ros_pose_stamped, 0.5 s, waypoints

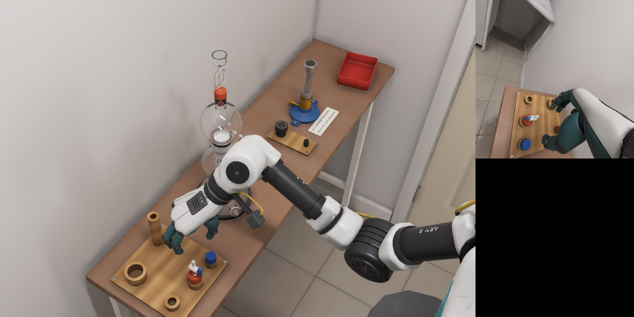R 534 -105 930, 11 -8 -99, 58 82 0, 53, tips 15 12 124, 24 81 126, 7 81 126, -10 40 66, -22 39 60. Base. Camera 136 396 1872, 34 -58 -74, -86 -50 0
pose: {position: {x: 0.5336, y: -0.1052, z: 0.9304}, orientation: {x: 0.302, y: 0.951, z: -0.020, w: 0.062}}
gripper: {position: 0.0535}
thumb: {thumb_x: 0.0153, thumb_y: 0.0124, thumb_z: 0.1243}
index: {index_x: 0.0240, index_y: 0.0807, index_z: 0.1256}
middle: {middle_x: 0.0065, middle_y: 0.0810, middle_z: 0.1256}
ring: {ring_x: -0.0101, ring_y: 0.0403, ring_z: 0.0662}
little: {little_x: -0.0217, little_y: 0.0391, little_z: 0.0599}
base: {forward: 0.0000, left: 0.0000, turn_left: 0.000}

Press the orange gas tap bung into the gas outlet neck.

pose: {position: {x: 0.5215, y: -0.0850, z: 0.8619}, orientation: {x: 0.286, y: 0.955, z: -0.028, w: 0.080}}
gripper: {position: 0.0539}
thumb: {thumb_x: 0.0154, thumb_y: 0.0121, thumb_z: 0.1244}
index: {index_x: 0.0240, index_y: 0.0806, index_z: 0.1257}
middle: {middle_x: 0.0065, middle_y: 0.0815, middle_z: 0.1253}
ring: {ring_x: -0.0101, ring_y: 0.0402, ring_z: 0.0663}
little: {little_x: -0.0217, little_y: 0.0394, little_z: 0.0593}
base: {forward: 0.0000, left: 0.0001, turn_left: 0.000}
